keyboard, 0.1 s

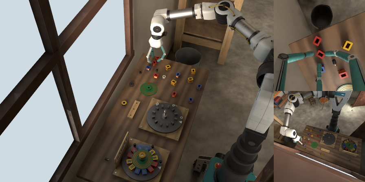R 102 1340 1364, -3 100 9, 27 9 -96, 38, tips 0 -26 199, 22 13 200, -22 13 200. Base. Camera 1386, 0 77 64, 100 0 0

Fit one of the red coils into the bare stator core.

> f4 s1
